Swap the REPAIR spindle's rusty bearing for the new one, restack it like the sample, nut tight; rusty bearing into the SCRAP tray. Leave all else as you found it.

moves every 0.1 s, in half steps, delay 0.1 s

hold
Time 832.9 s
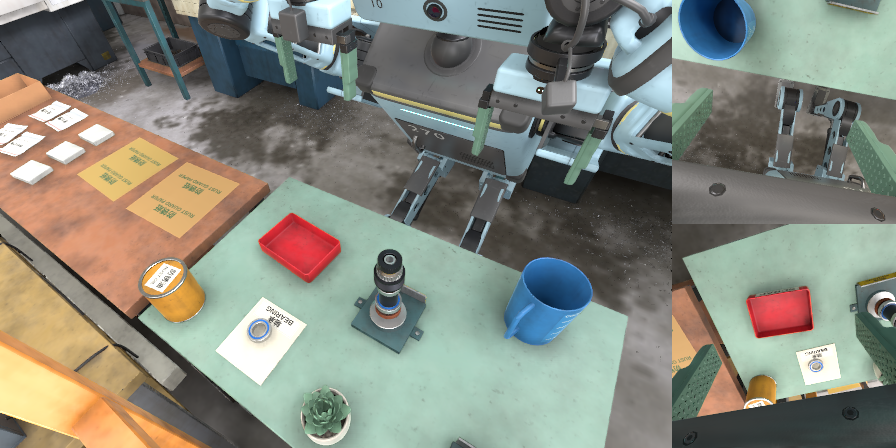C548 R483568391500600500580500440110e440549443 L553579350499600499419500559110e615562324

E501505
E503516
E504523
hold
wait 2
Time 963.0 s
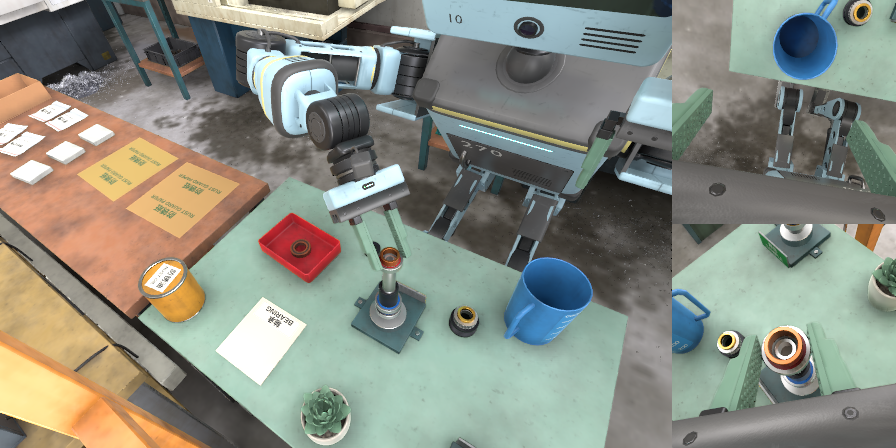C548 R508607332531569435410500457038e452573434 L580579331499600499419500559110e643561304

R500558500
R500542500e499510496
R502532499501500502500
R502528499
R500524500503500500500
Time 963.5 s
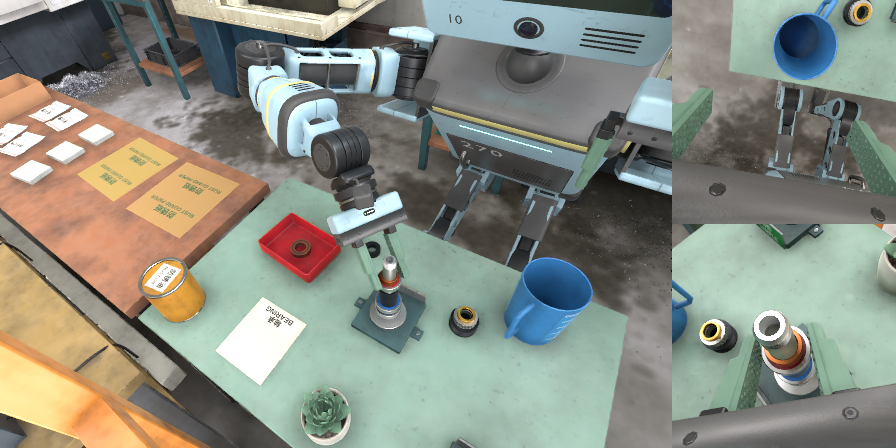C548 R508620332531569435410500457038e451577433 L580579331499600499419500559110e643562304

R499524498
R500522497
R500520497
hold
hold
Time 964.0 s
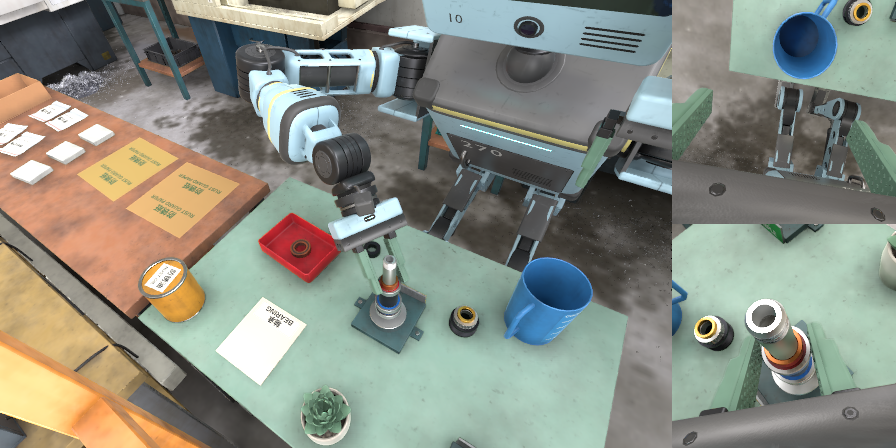C548 R508623332531569435410500457038e451579433 L580579331499600499419500559110e643561304

R500510500503500500500
R500502500500500500514
hold
hold
R500496500
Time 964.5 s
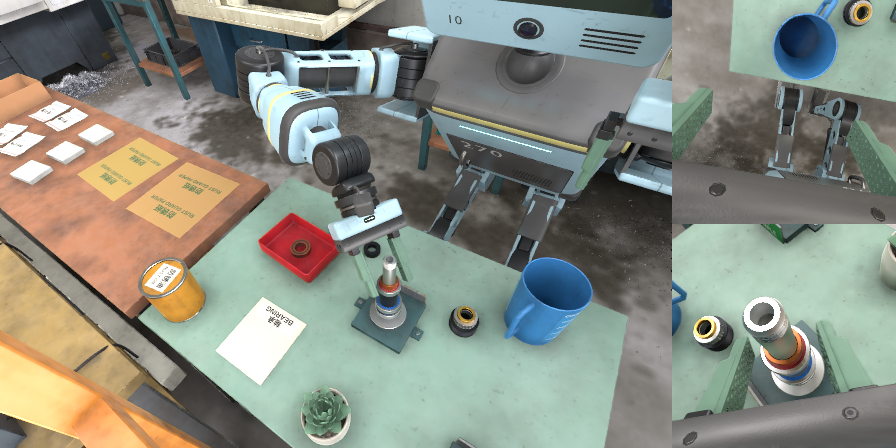C548 R508623332531569434410500457052e451579433 L580579330499600499419500559110e643562304

R498496501
R496496508
R492492520
R487488536
R486488549500500500517
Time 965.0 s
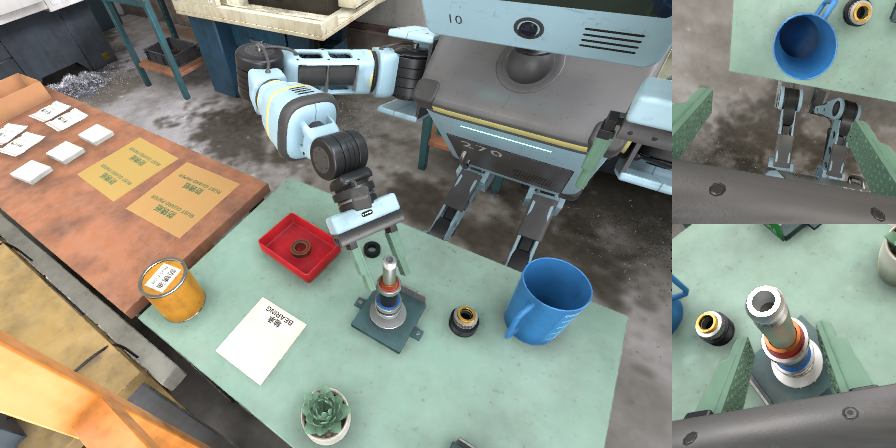C548 R507622335531569435410500457052e450579435 L580579331499600499419500559110e643561304

R501498550e494496543
R525512546e498492526
R551524545e499498508
R568536545
R575540530
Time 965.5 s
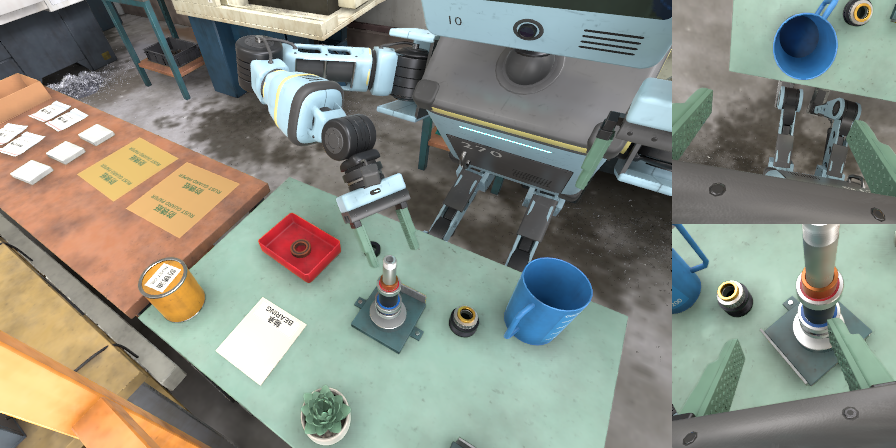C548 R513624348531569434410499457069e449579444 L580579330499600499419500559110e642562304

R575544509
R569542476
R563540451e527524400
R553538440e532520406
R543532443
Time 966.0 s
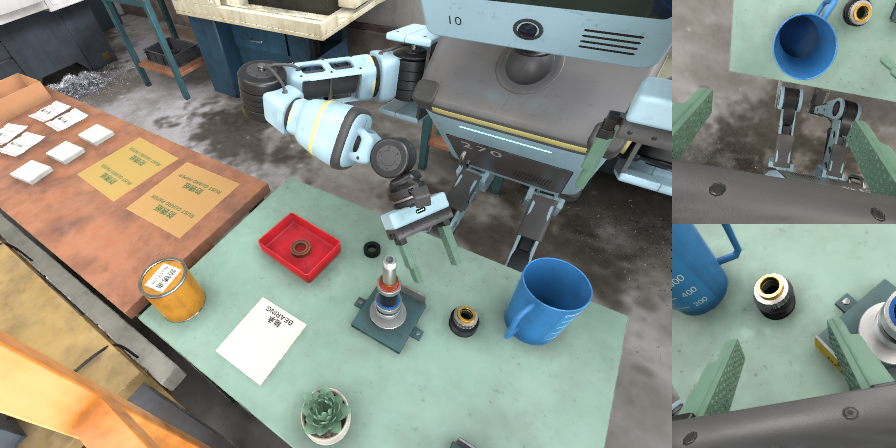C548 R532635343531569435410500457069e452584426 L580579331499600499419500559110e642562304

R529520458502500499500
R516512474
R507506490
hold
hold
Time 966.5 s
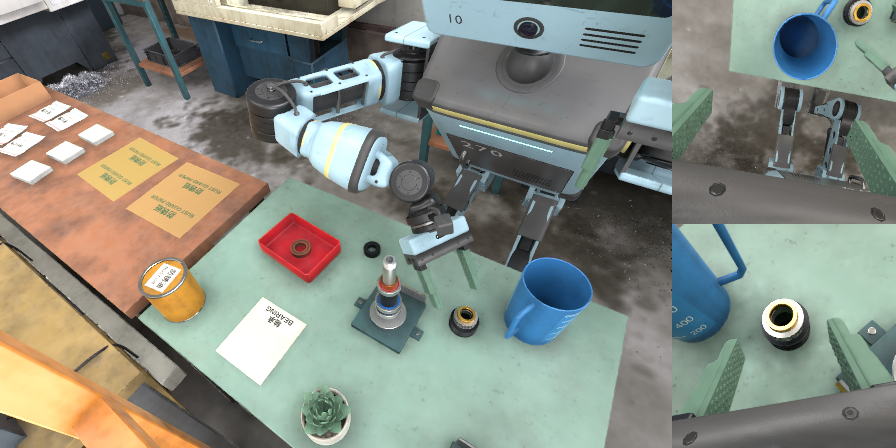C548 R537640335531570435410500457069e458588413 L580579331499600499419500559110e643561304

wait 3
R501506494
R504512488
R509524479
R515532472
R515532472e516520471
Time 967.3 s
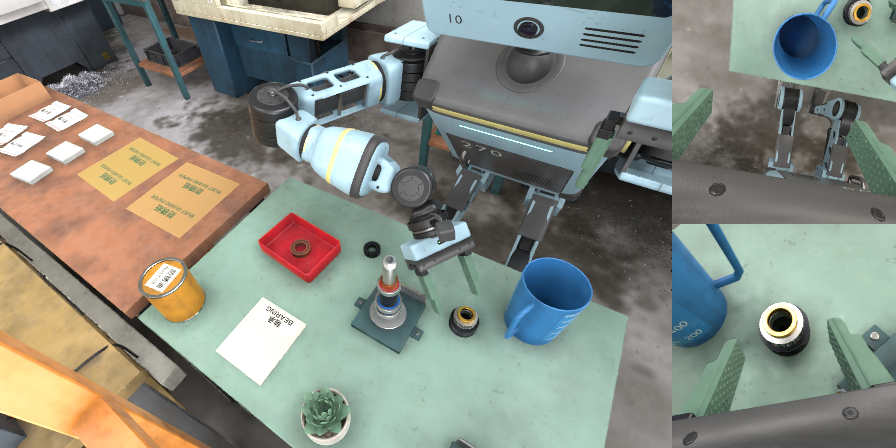C548 R538642333531570435410500457069e459591411 L580579331499600499419500559110e643561304

R511528478498500501494e514514478
R507522485
R504516492500500500500
R502512496
hold
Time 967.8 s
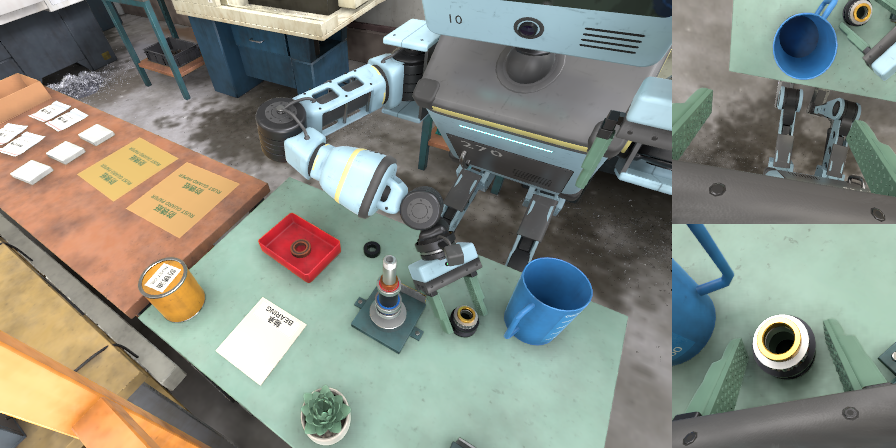C548 R541650328531570435410500457063e462595406 L580579331499600499419500559110e643561304

hold
R500498500500500500491
hold
R500500500
hold
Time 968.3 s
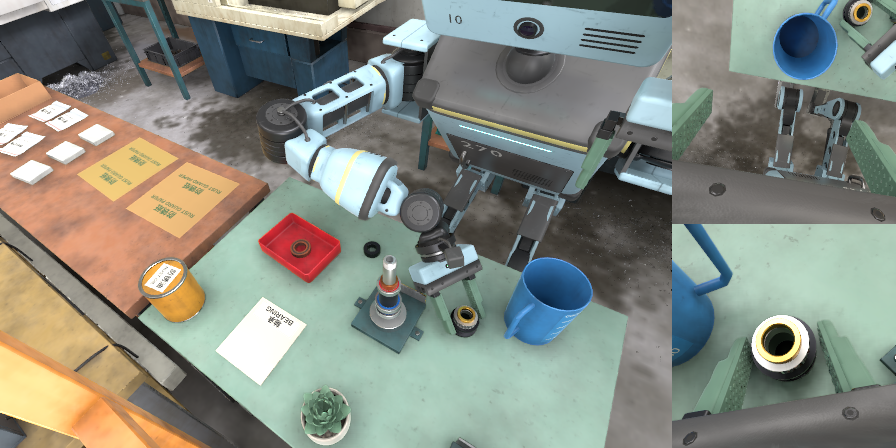C548 R541650327531570435410500457054e462596405 L580579331499600499419500559110e643562304

R500500500500500500496
hold
R500500500500500500496
hold
R500500500500500500490
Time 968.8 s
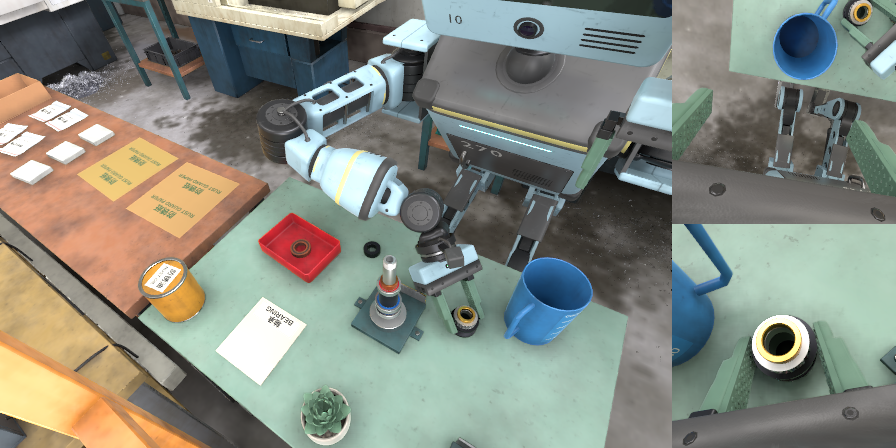C548 R541650327531570435410500457047e462596405 L580579331499600499419500559110e643562304

R500500500500500500490
R500500500500500500490
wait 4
R500494500
R500486500
R500468500
R498454501
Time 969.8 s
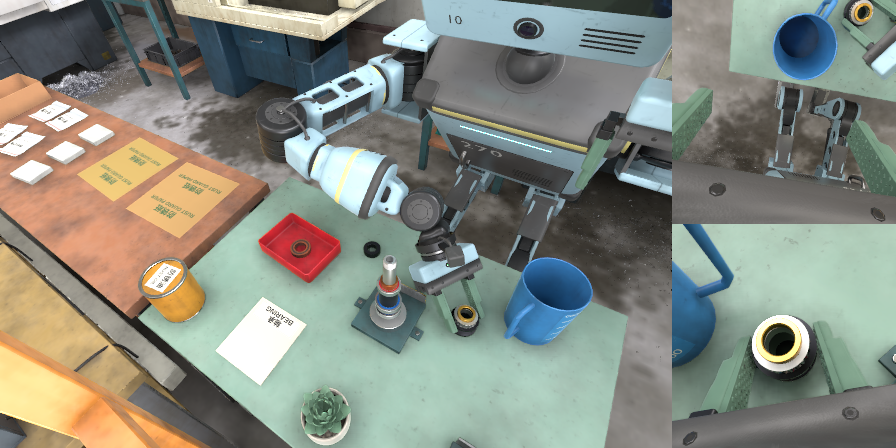C548 R541648327531570435410500457047e462595405 L580579330499600499419500559110e642562304

R494436502e497452510
R490424503e498442514
R485420503e493442522
R478418503e494442529
R472420502e490446531
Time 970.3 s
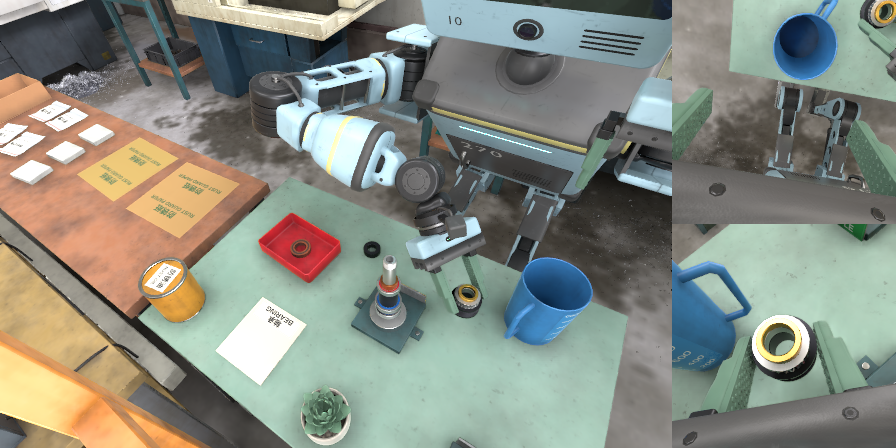C548 R538630328531570435410500457047e461583409 L580579330499600499419500559110e642562304

R468418503e491454536 Le500502500
R465426505e491466536
R461420503e492466537
R460426506e489474540
R459430507e491480536
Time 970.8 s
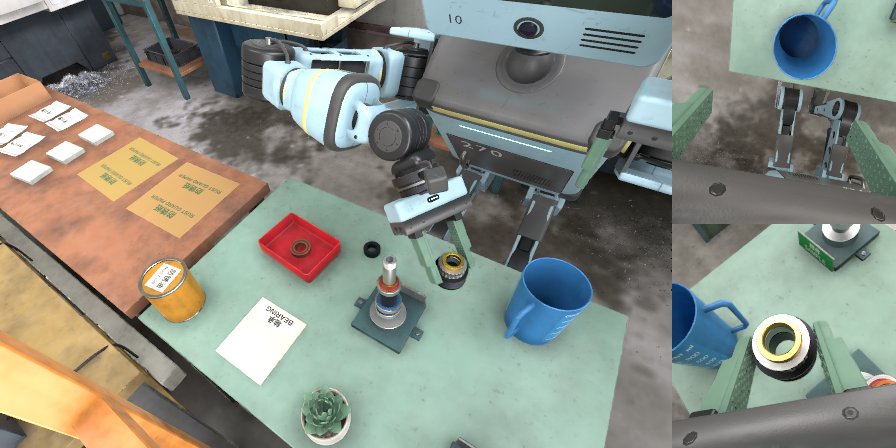C548 R529609329531570435410500457047e459571418 L580579331499600499419500559110e643561304

R456440504e490486534
R455456505e489494532
R450476506
R446492506
R450506506
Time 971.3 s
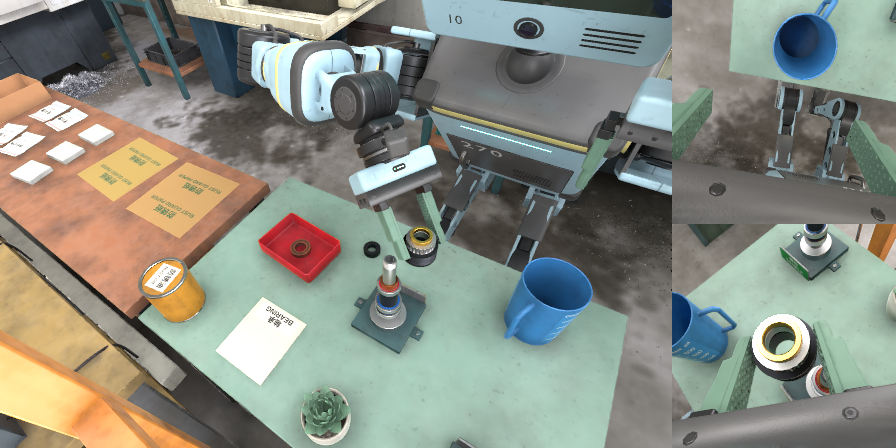C548 R516598331531570435410500457047e456568427 L580579331499600499419500559110e643561304

R457512506
R471512504
R482506503
R494502502
R498498501
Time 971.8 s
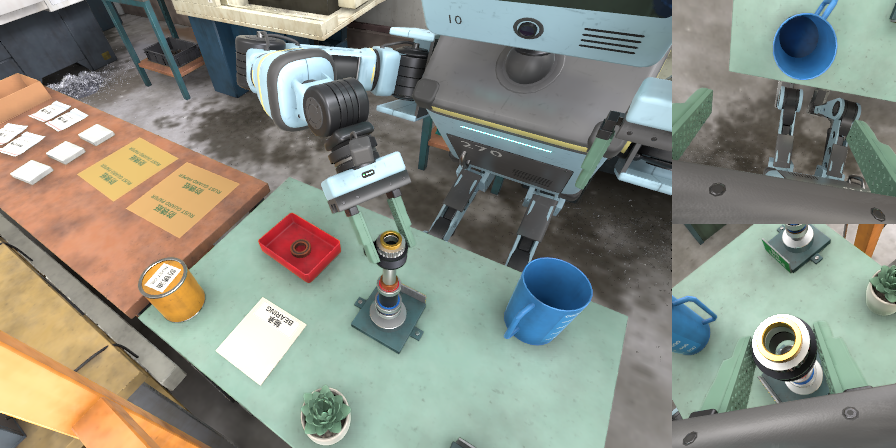C548 R508601332531570435410500457047e453573433 L580579330499600499419500559110e643561304

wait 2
R498506501
R500514500
R500522500
R501528502
R498540501e495514503
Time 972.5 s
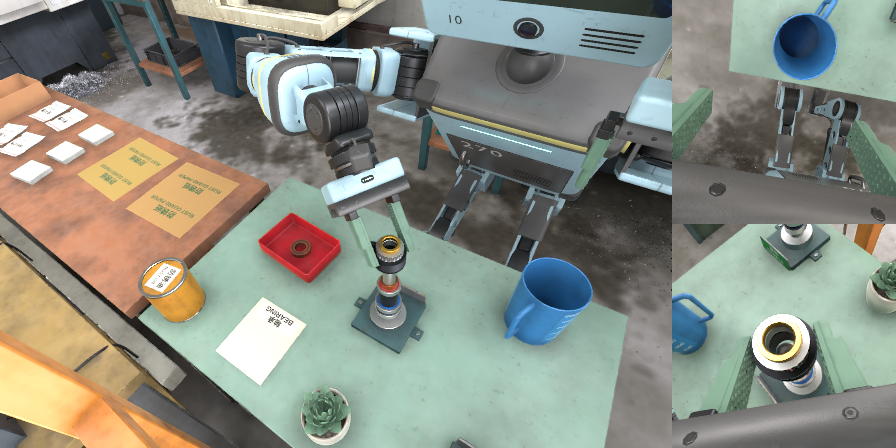C548 R508604332531570435410500457047e452574433 L580579331499600499419500559110e643561304

R500548500e497514500
R498540501
R498528501
R498516501
R497510500
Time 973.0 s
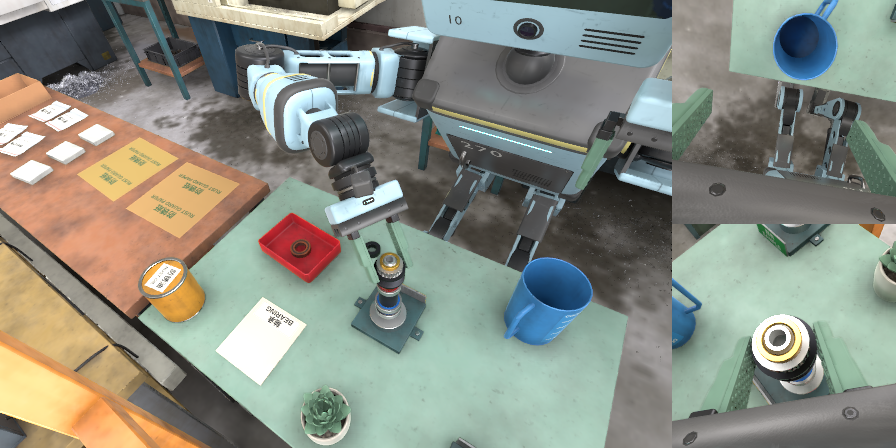C548 R508614332531570435410500457047e451578433 L580579330499600499419500559110e643562304

R497506500
R497504500
R497504500
hold
hold
R497502500500502500510
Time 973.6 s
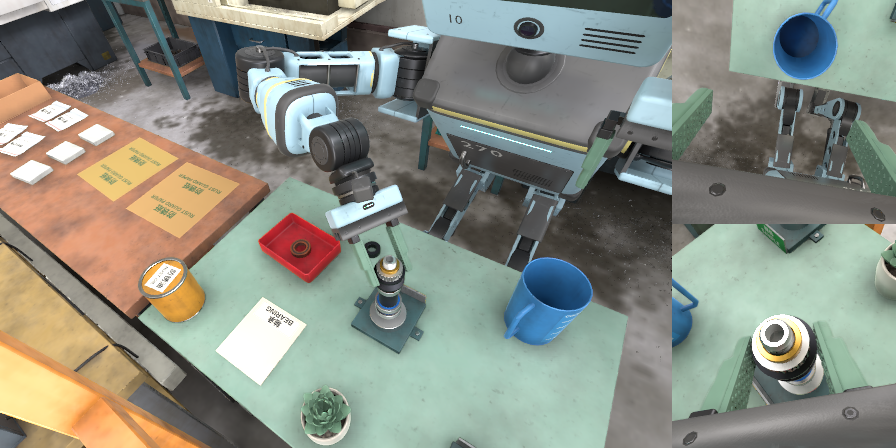C548 R508616332531569435410500457047e451579433 L580579331499600499419500559110e643561304

R497500500500502500514
hold
R501500502
R496496512
R490492524501498502500
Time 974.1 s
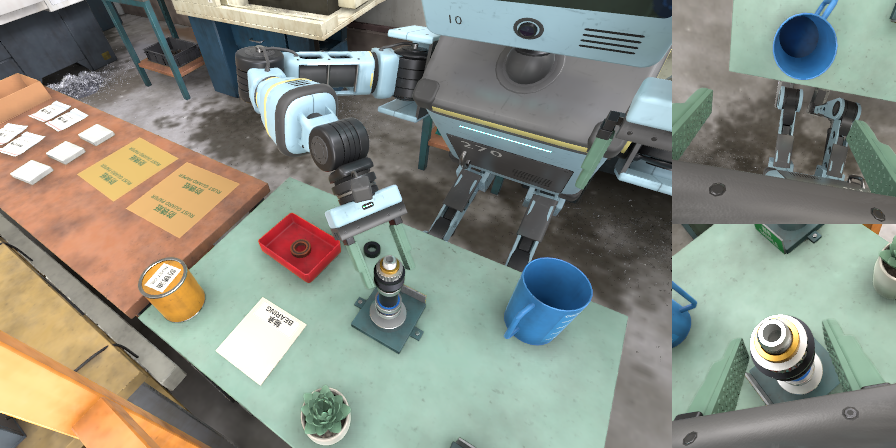C548 R507616332531569435409500458061e451579433 L580579331499600499419500559110e643562304

R482490540501496504500
R479492549500490510500
R481502550499478523500
R490512544498464536495e498494526
R496526540500446549500e502490506
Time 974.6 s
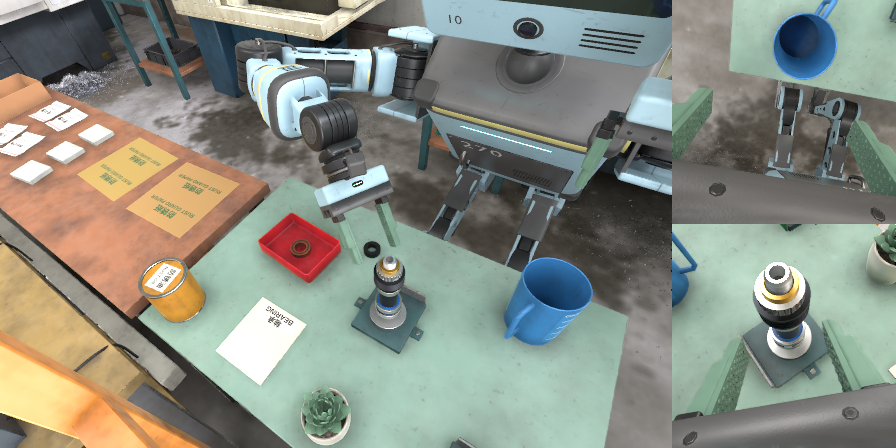C548 R503615344529573438416489447061e449580443 L580579331499600499419500559110e643562304

R499536540503432559500e503492493
R500540539502424562500e502494489
R500540539504420558500e502494486
R499538537506416554500e503494483
R500538539509414550500e503496480
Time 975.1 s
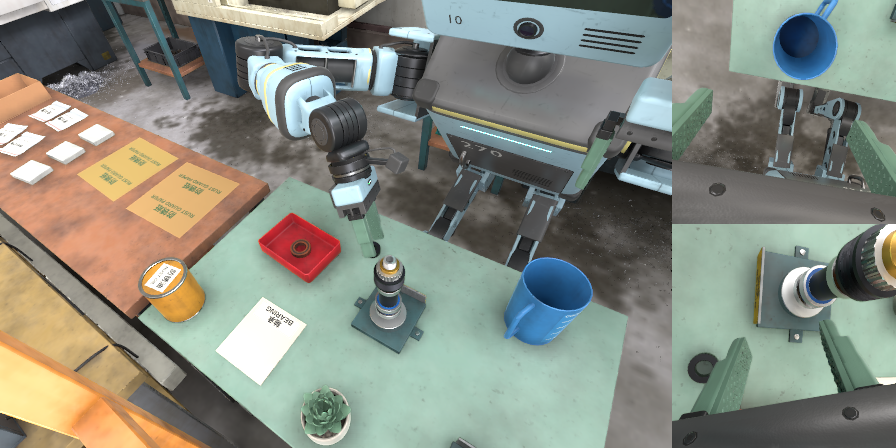C548 R503625354522588458482461410056e449578442 L580579331499600499419500559110e643562304

R499538540510412545500e503500480
R499538540510412542500e505498479
R499538540514410537500e505496477
R500536539516408533500
R499536537517406527500
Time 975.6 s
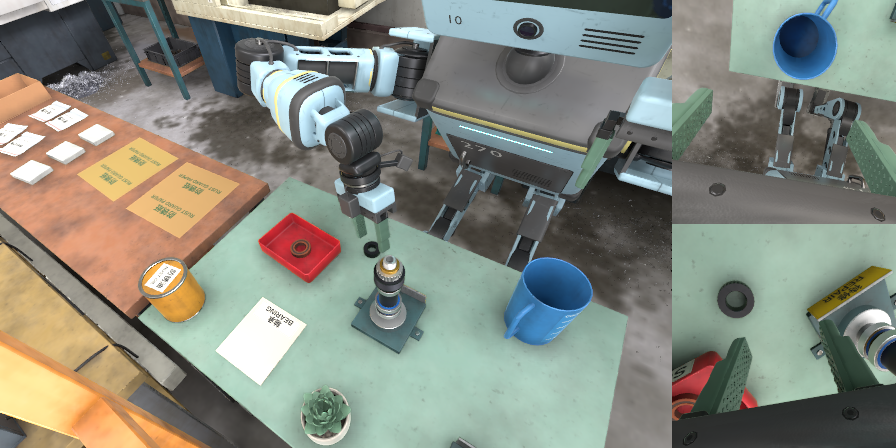C548 R503635365510598481567479429056e450577437 L580579331499600499419500559110e642562304

R499536537519410523500e506504474
R498528531517426517500
R499518523514444512500
R499510513509470506500
hold
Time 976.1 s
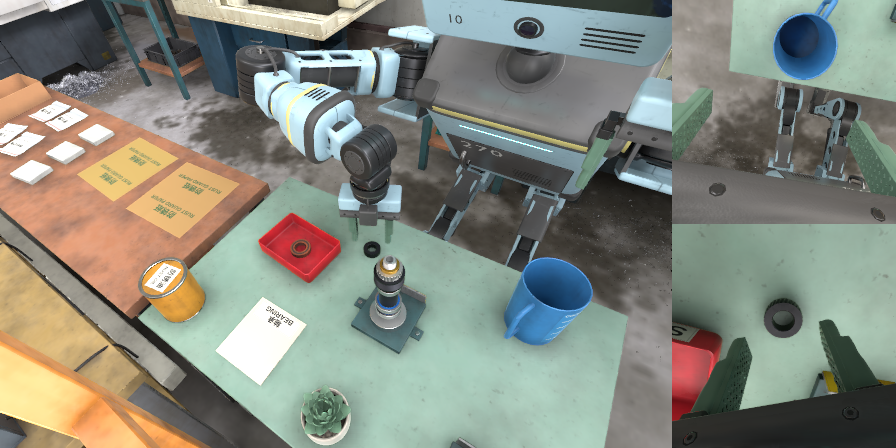C548 R502642373500600499599500487056e452579431 L580579331499600499419500559110e643561304

hold
hold
R500512500
R502524499
R500536500
R500540500500500500494
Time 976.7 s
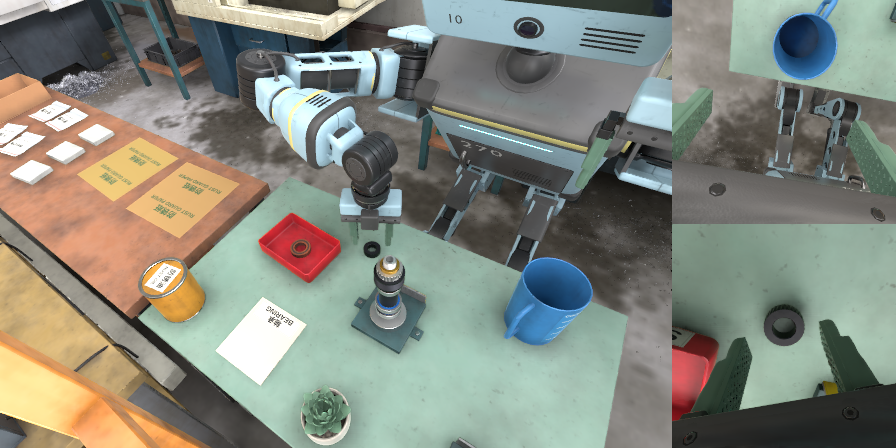C548 R502646373500600500599500488056e452580430 L580579331499600499419500559110e643561304

R500534500
R500526500e499506498
R500514500
hold
hold
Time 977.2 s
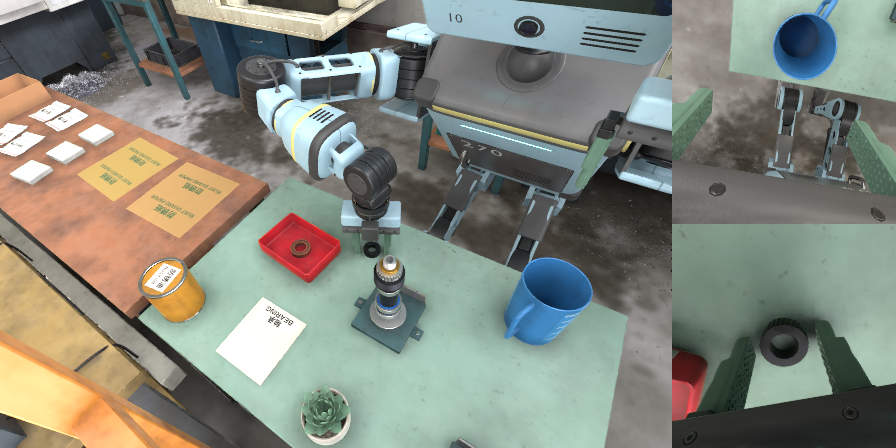C548 R502653373500600500599500488050e452583429 L580579331499600499419500559110e643561304

R500500500500500500491
hold
hold
hold
R500500500500500500496
hold
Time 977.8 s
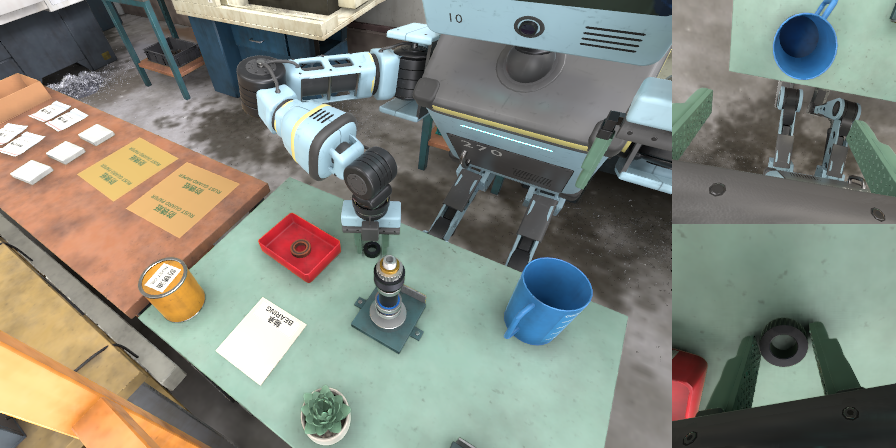C548 R502653373500600500599500488041e452584429 L580579331499600499419500559110e643561304

R500500500500500500496
hold
R500500500500500500490
R500500500500500500490
R500500500500500500490
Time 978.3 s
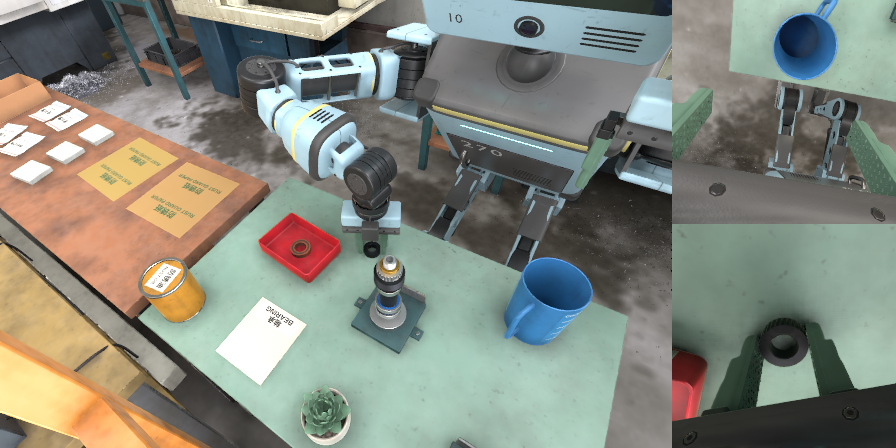C548 R502653373500600500599500488036e452584429 L580579331499600499419500559110e643561304

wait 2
R500490500
R500474500
R501450494500498500500
R501430487500494500500
R504418475500488500500
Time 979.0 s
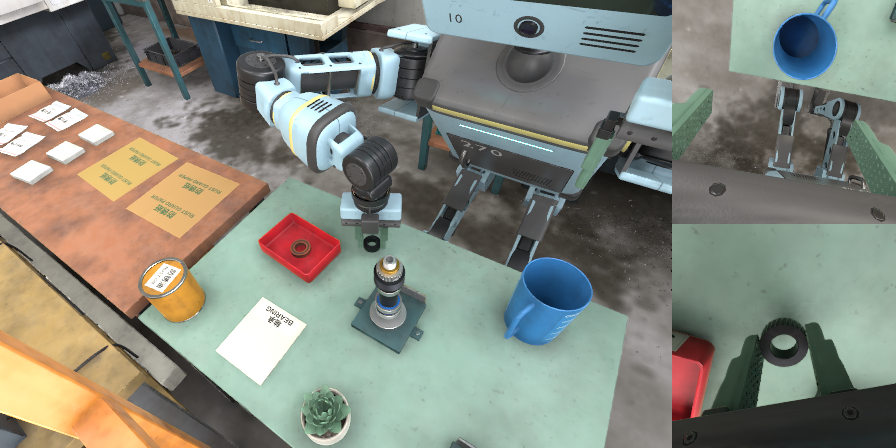C548 R502645372500600500599500489035e452581429 L580579331499600499419500559110e643561304

R505412462500482500500e520456476
R505412452500478500500e526454467
R505414448500476500500e527456466
R506414447500476500500
R507416448498476501500
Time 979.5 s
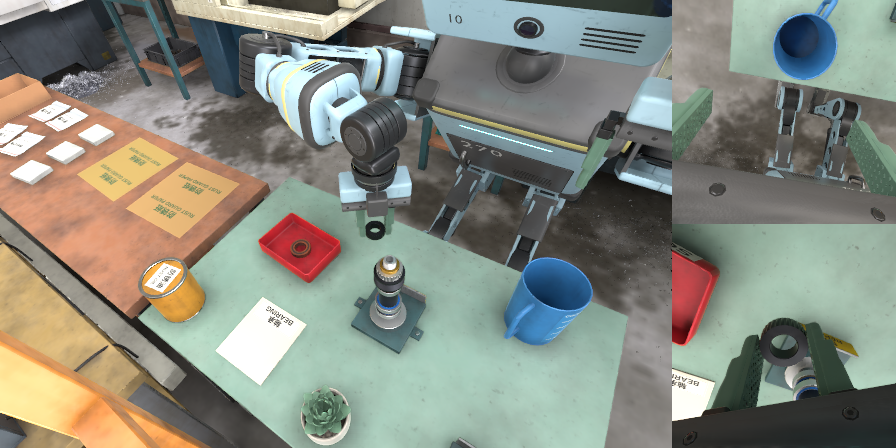C548 R504622361500600500600500507035e457570423 L580579331499600499419500559110e643561304

R507416448498476501500
R506420447500476500500
R507436444500480500500
R507460441500484500500
R508488438e538492456
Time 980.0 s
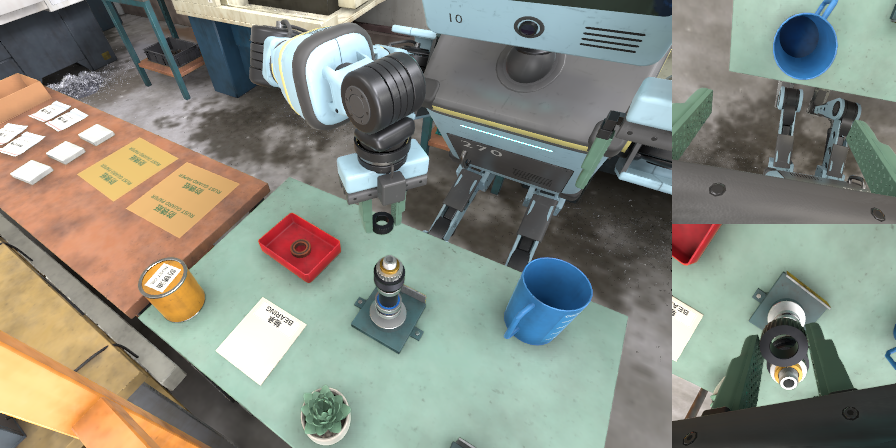C548 R505602346500600500596500528035e466562412 L580579331499600499419500559110e643561304

R508510438498496501500
R505516452
R504512470
R501506487
hold
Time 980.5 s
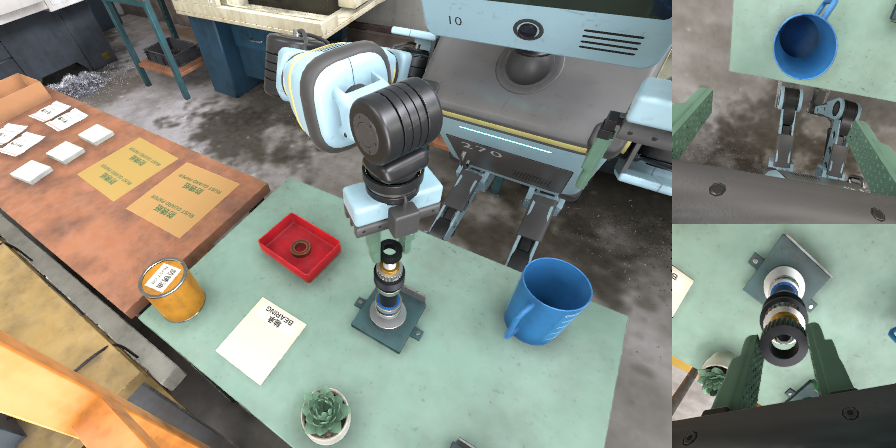C548 R507603334500600500595500531035e474563402 L580579331499600499419500559110e642562304

R500500500
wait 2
R500506500500502500500
R500512500
R500514500500502500500
R500512500
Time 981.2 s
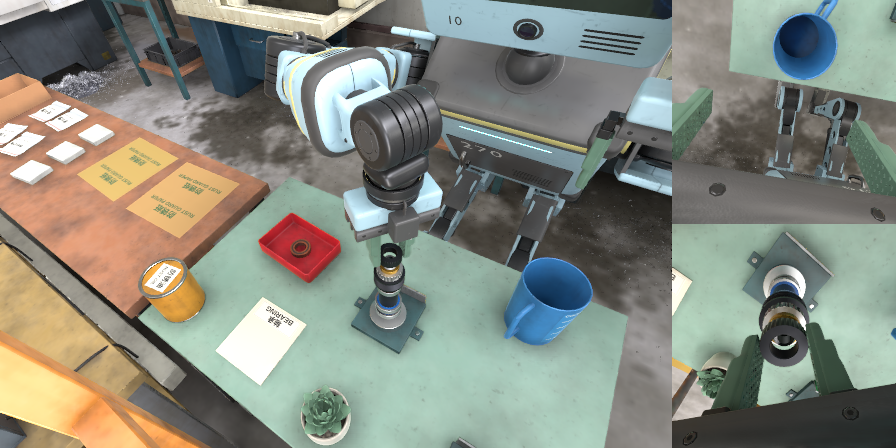C548 R507605334500600500595500530035e474564401 L580579331499600499419500559110e642562304

R500510500
R500510500
hold
hold
R500502500500550500500
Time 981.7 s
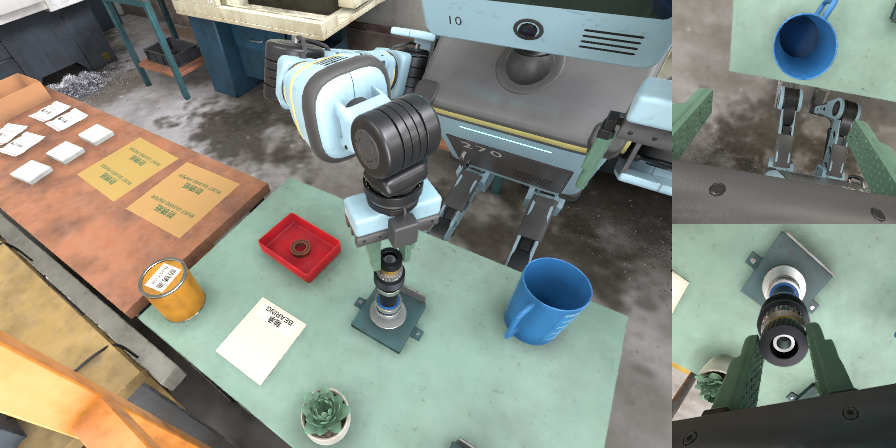C548 R507607333500600499596500530035e473565401 L580579331499600499419500559110e642562304

R500502500500600500500e506480505
R498502501500618500500
R498502501500618500500
R498502501500618500500e507478507
R500502500500620500500
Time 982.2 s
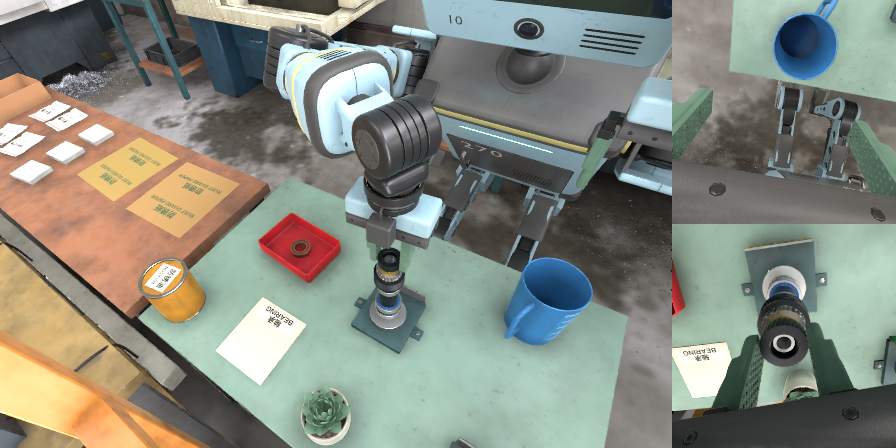C548 R507607333500600500582500443035e474561402 L580579331499600499419500559110e643562304

R500502500500620500500
R498502501499618498500e509476509
R498502501499618498500
R498502501500620500500e513474508
R498502501500620500500
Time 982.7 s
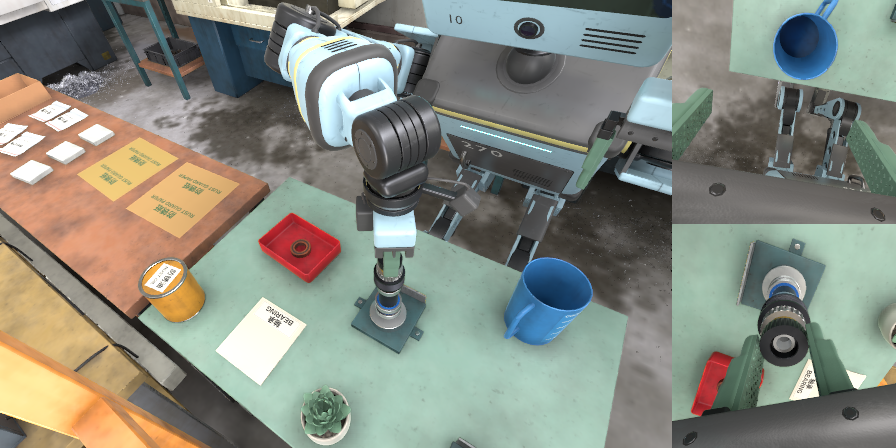C548 R507608333500600500485500401035e477555404 L581579331499600499419500559110e643561304

R498502501498620501500e516472508
R498502501498620501500
R498502501498620501500e520470508
R498502501498620501500
R498502501498620501500
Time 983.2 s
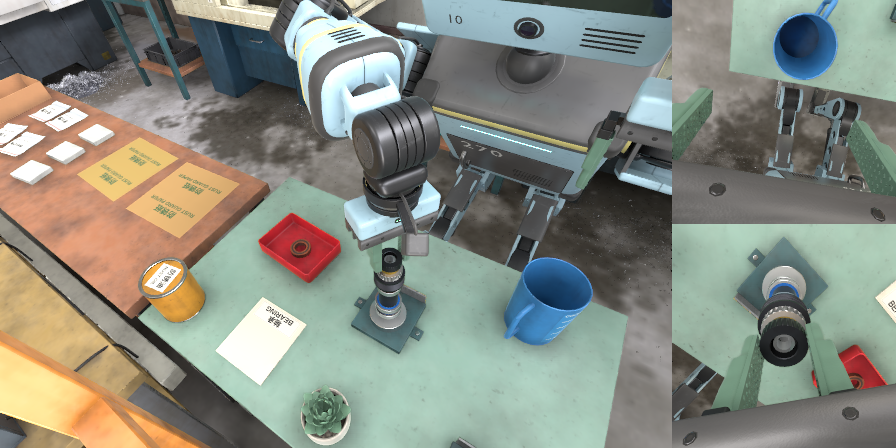C548 R507608333500600500404500471035e482547406 L580579331499600499419500559110e643561304

R498502501500618500500e510490503
R498502501500618500500e502500499
R498502501500620500500e499502498
R498502501500620500500e499500498
R498504501500618500500e500500500
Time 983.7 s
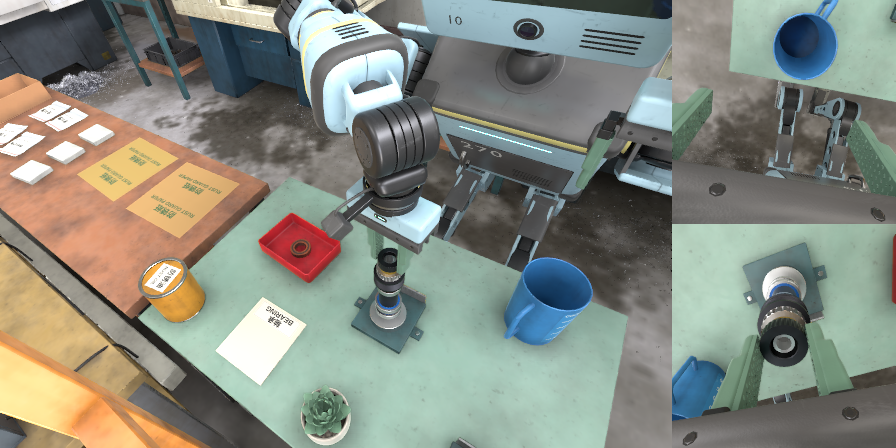C548 R507608333500600500432500573035e484545406 L580579331499600499419500559110e642562304

R500504500500618500500e500500500
R500504500500620500500e499502498
R500504500500620500500e499502498
R500504500500618500500e500502500
R500504500500612500500e500502500
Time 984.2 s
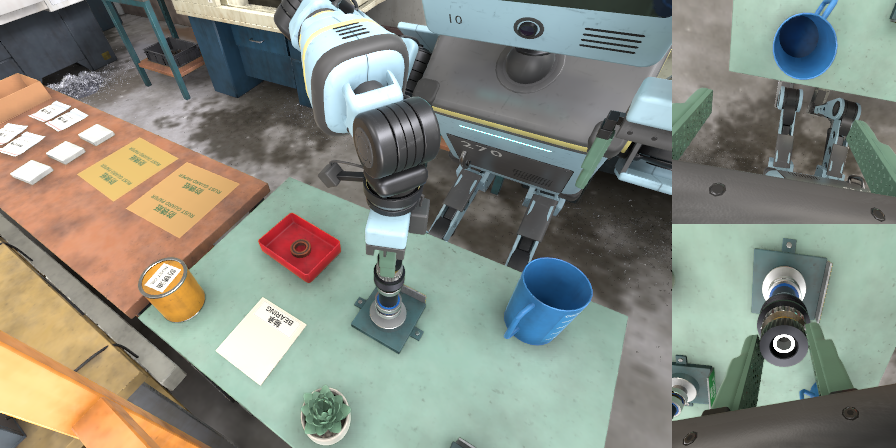C548 R507608333500600500535500594035e484545406 L580579331499600499419500559110e643561304

R500502500500570500500
hold
R500502500500504500500
hold
hold
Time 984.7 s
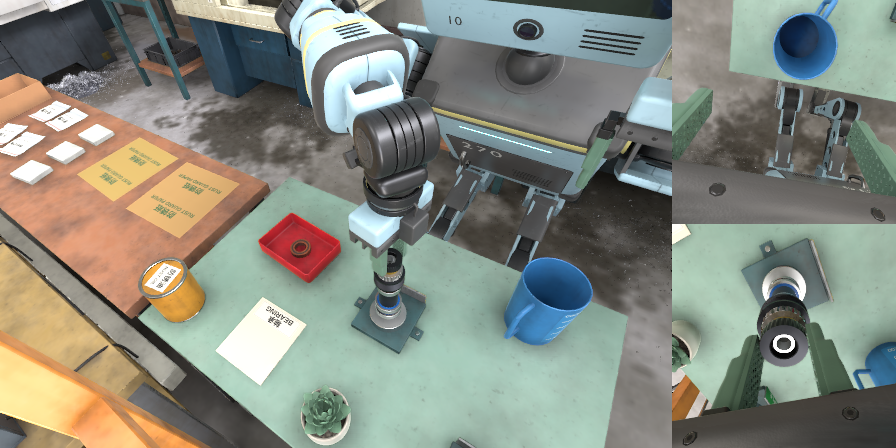C548 R507608333500600500571500570035e485544406 L580579331499600499419500559110e642562304

R500502500500498500510e492508499
R500500500500490500509e483518497
R500500500500450500500e460550489
R500500500500406500500e446584479
R497500500500388500500
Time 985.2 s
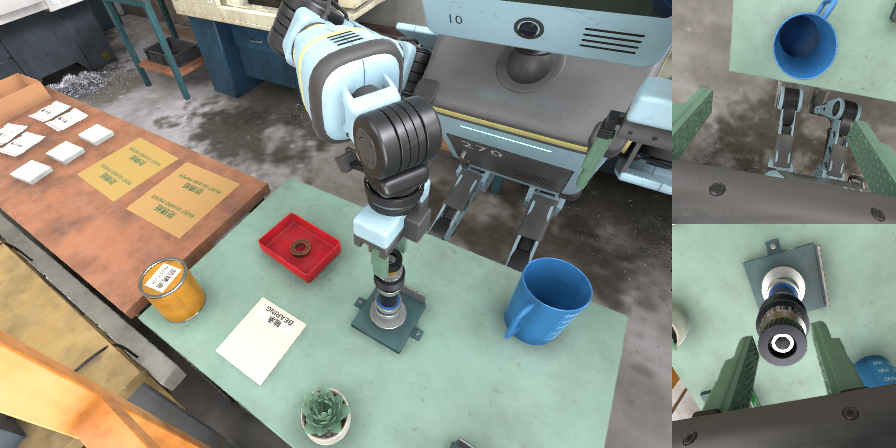C548 R507608334500600500551500586044e480550405 L580579331499600499419500559110e643561304

R499500498500384500500
R503498500500382500500
R501500502500384500500
R500500500500384500500
R500500500500384500500
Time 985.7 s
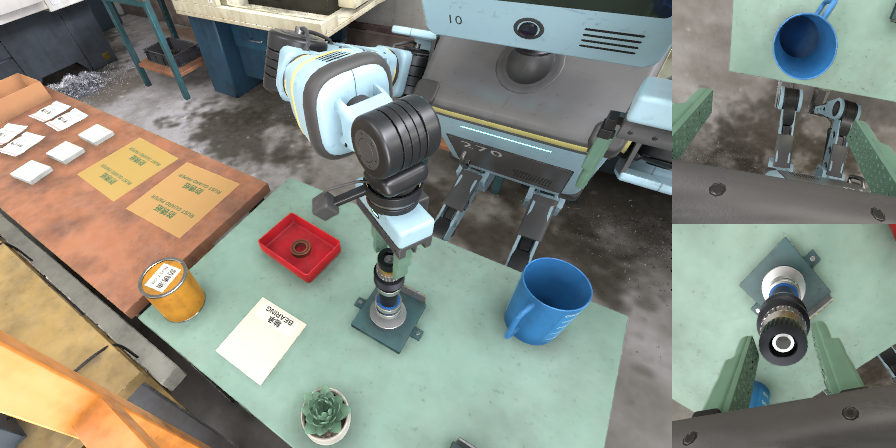C548 R507608334500600500447500585044e474562402 L580579331499600499419500559110e643562304

R500500500500388500500
R500500500500390500500e498510497
R500502500500388500500e498502501
R500500500500386500500
R500500500500384500500
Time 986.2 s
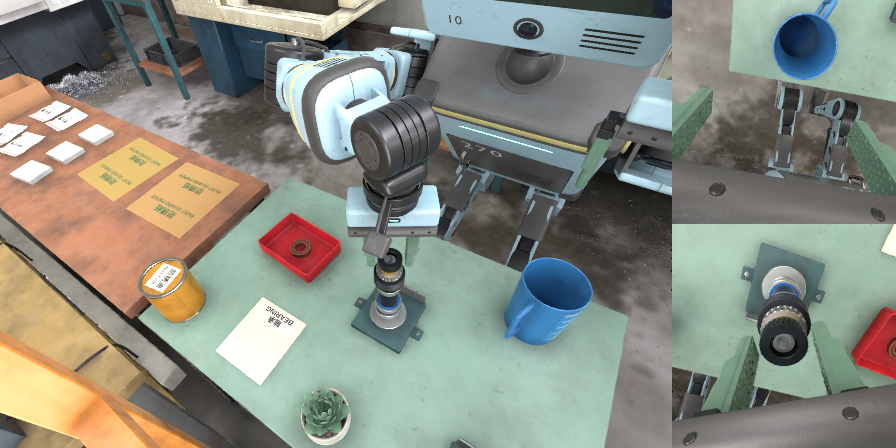C548 R507608334500600500400500496044e473566401 L580579331499600499419500559110e643562304

R500500500500384500500
R500502500500384500500
R500500500500382500500e499510496
R500500500500382500500
R500500500500382500500
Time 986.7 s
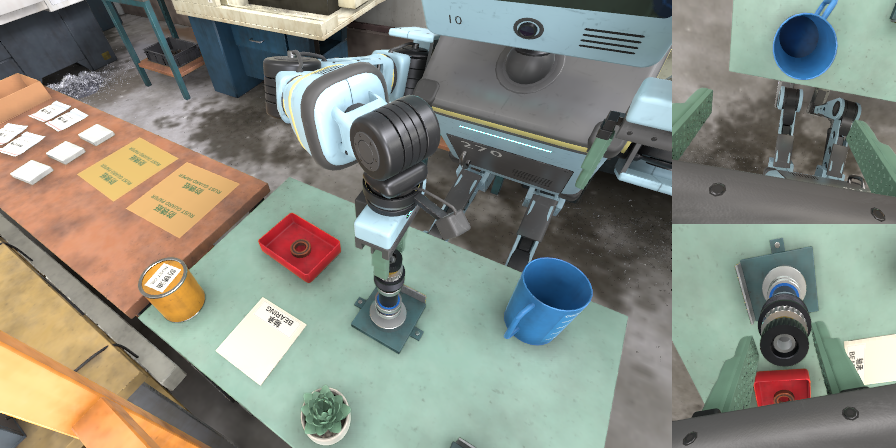C548 R507608334500600500458500409044e472570399 L580579331499600499419500559110e643562304

R500500500500384500500
R500500500500386500500
R500500500500410500500e501494502
R500502500500442500460e502480506
R500498500498472501460
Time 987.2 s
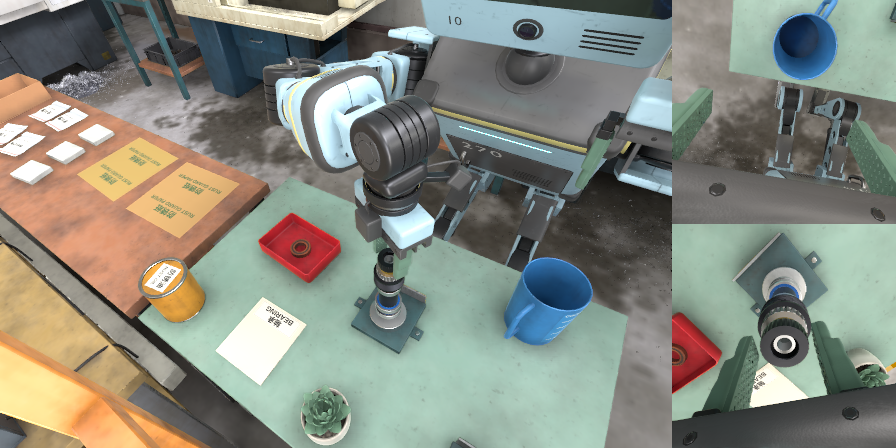C548 R507608334500600500550500413044e472573399 L580579331499600499419500559110e642562304

R500498500500490500461
hold
R500500500500504500500
R500500500500538500500
R500500500500580500500
